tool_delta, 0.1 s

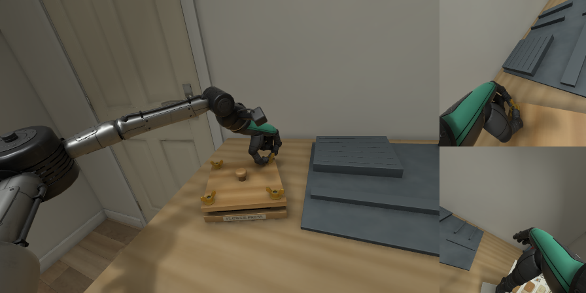R 458 -6 -59, 26 90 34, 55 -43 72, 96, tips 15 -12 123, 21 106 124, 4 106 125, -13 107 122, -28 104 102. L 74 286 471, 1 100 1, -83 1 -56, 2, tips 24 -35 106, 18 -59 109, 6 -45 62, -10 -42 56, -22 -41 51. Base. Head 39 11. Camera 332, -8 42 90, 98 20 0

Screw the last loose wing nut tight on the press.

R500500500t500500500 L500501500499501483498t499498498i500503498m500500500r500500500l500500500 B500500500 E500500
